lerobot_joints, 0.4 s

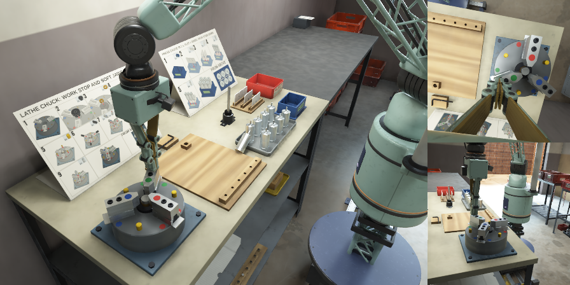R joints -50 44 82 0 54 -133, 606 680 156, 0 0 -100, -4 100 0, 0. Torso joints 92. Base. Camera 94 1133 701, 45 -67 -58, -83 -56 1
{"j1.pos": -49.7, "j2.pos": 44.2, "j3.pos": 82.0, "j4.pos": 0.0, "j5.pos": 53.8, "j6.pos": -132.6, "grip.pos": 0, "t1.pos": 92.3, "forward.pos": 0.0, "left.pos": 0.0, "turn_left.pos": 0.0}

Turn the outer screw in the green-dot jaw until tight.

{"j1.pos": -49.7, "j2.pos": 44.5, "j3.pos": 82.0, "j4.pos": 0.2, "j5.pos": 53.8, "j6.pos": -93.7, "grip.pos": 0, "t1.pos": 92.0, "forward.pos": 0.0, "left.pos": -0.1, "turn_left.pos": 0.0}
